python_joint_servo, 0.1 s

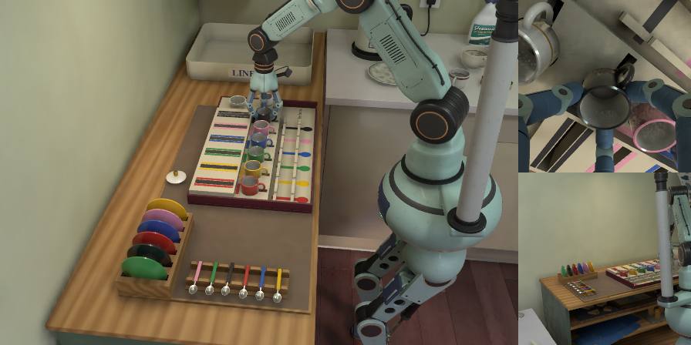R joints 27 31 95 3 48 -126, 464 -242 77, 0 0 -100, -11 99 0, 44, tips 0 -30 146, 26 15 146, -26 15 146. Torso joints 304. Base. Camera 315 1126 940, 9 -77 -63, -99 -12 0
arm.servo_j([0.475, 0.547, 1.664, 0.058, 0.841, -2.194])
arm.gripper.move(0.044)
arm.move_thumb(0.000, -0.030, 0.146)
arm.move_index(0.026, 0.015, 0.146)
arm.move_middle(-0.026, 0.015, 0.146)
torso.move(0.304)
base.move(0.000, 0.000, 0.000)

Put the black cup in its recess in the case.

arm.servo_j([0.474, 0.555, 1.667, 0.058, 0.831, -2.195])
arm.gripper.move(0.029)
arm.move_thumb(0.000, -0.018, 0.142)
arm.move_index(0.013, 0.006, 0.141)
arm.move_middle(-0.012, 0.006, 0.141)
